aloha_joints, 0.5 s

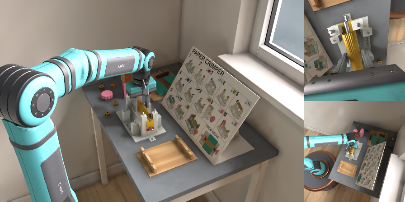R joints -20 -6 119 2 66 -54, 540 179 100, 1 4 -100, -96 29 0, 42. Camera -136 -617 903, 54 59 -60, 73 -68 0
[-0.344, -0.108, 2.078, 0.035, 1.146, -0.947, 0.38]

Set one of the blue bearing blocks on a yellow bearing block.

[-0.400, -0.091, 1.931, 0.015, 1.266, -0.650, 0.38]
